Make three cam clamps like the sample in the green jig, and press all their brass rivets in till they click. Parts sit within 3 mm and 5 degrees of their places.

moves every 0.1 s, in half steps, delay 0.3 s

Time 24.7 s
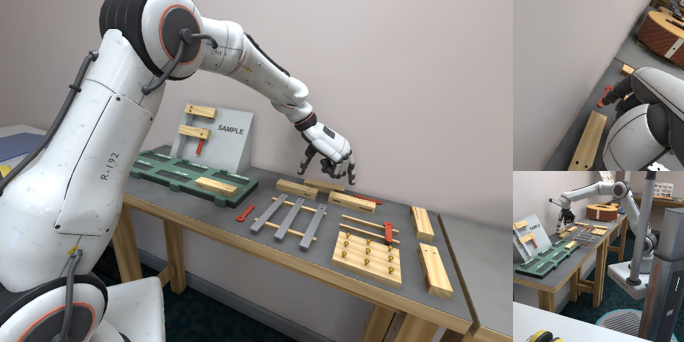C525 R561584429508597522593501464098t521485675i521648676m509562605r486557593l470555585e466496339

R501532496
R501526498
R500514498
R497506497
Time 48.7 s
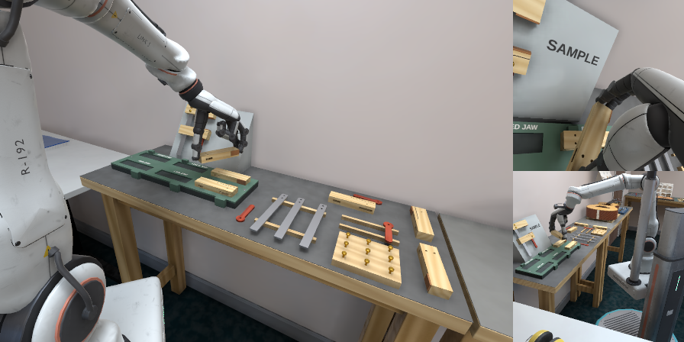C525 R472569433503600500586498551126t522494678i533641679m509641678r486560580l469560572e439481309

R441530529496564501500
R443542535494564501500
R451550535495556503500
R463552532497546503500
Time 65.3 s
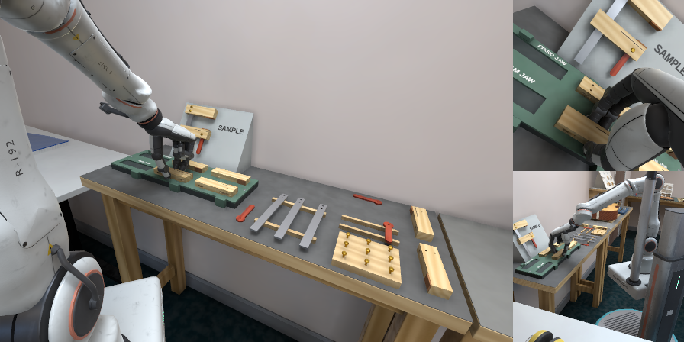C525 R437587430501600500545500589027t521543676i533592677m509592677r485561579l469560572e437481304

Rt500504499i500498499m500498499
Rt500499500i500501500m500501500
Rt500499500i500501500m500501500
Rt500499500i500502500m500502500
Rt500498500i500502500m500502500
Rt500497500i500503500m500503500r501500500l499500500
Rt500497500
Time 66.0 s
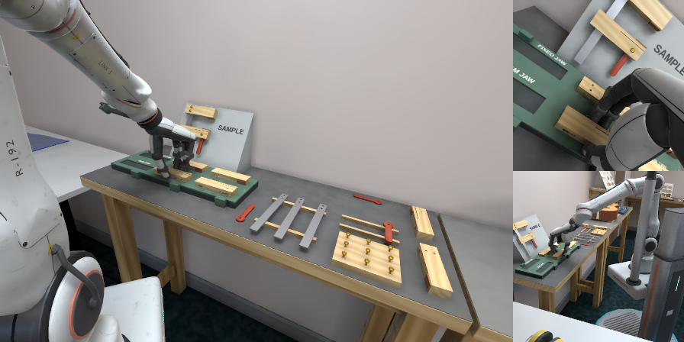C525 R437587430501600500545500589032t521541676i533594677m509594677r485561579l469560572e437481304

R500498500t500497500i500499500m500500499
R501492498m500499500
R503482497t500493500i500503500m500504500r499498503l502498503
R507470494500502500500i500506501r499497509l501499505
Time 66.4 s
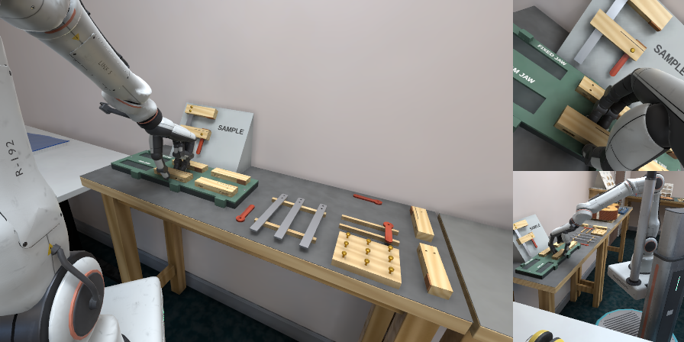C525 R437587430501600500545500589037t521539676i533597678m509597678r486561579l468560572e437481304

R516464490500504500500t501495501r499499507l501498506
R534462481500508500500m500502501r500499504l502496505
R556468467500516500500i500501500r500500503l502497505
R579478453500522500500l502498504
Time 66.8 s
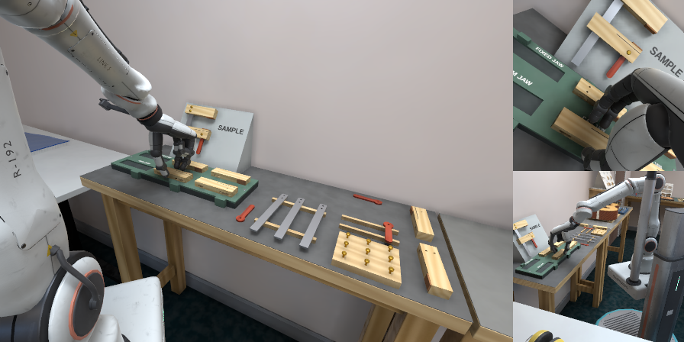C525 R438584429501600500546500589045t520533676i533599678m509600677r486559583l468558575e437481302

R597488444500526500500r500501504
R610498439498530500500r500500503l500500502
R618502435498532499500r500500503l500501502
R621502432500534498500r500499502
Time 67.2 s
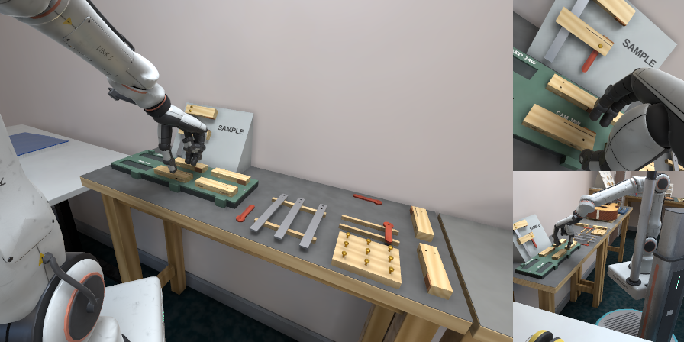C525 R453577421500600500557500582049t521531677i533602678m509602678r486558590l470555582e438481291

R621500430500534498500r500499502
R621502430497532497500
R621502430497534497500
R619502433497534497500
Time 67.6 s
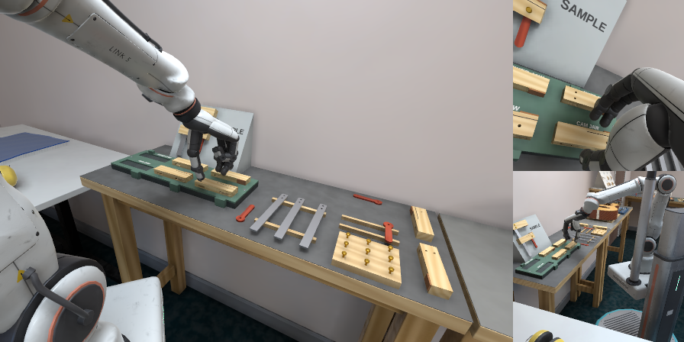C525 R475577410499600501573501568049t521531677i533602678m509602678r486558593l470555584e435481286

R619502433497534497500
R621502432499534496500
R619502433499532494500
R621500430497532495500
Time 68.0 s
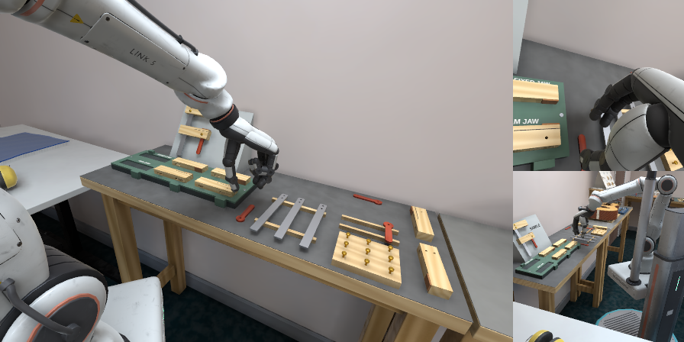C525 R501577395498600501588502548049t521531677i533602678m509602678r486557594l470556584e432482286

R621502430497534497500
R621502432497534497500
R621502432497534497500
R621500432499534494500
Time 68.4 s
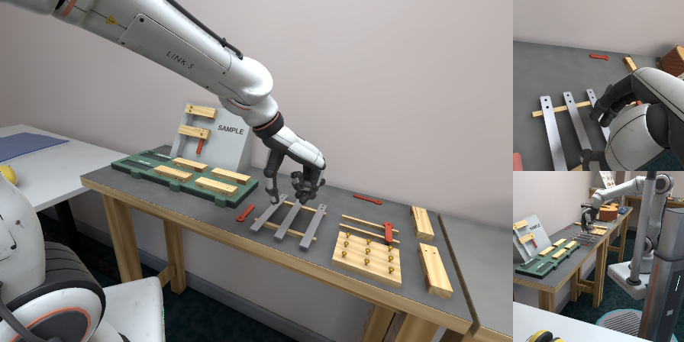C525 R527578381498600501597502525049t521531677i533602678m509602678r486557594l470556584e433481293

R621502432499534494500
R621504430497534497500
R619506433497532497500
R617510433499532496500
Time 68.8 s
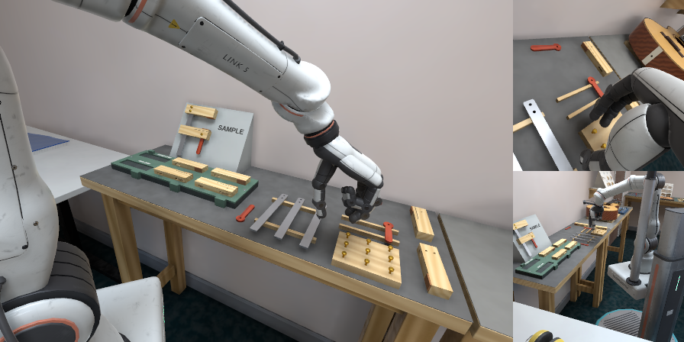C525 R554578366498600501600502500049t521531677i533602678m509602678r486557594l470556584e443481302

R603514441499530496500
R585516452497524495500
R567516462497518495500
R545512474499512496500
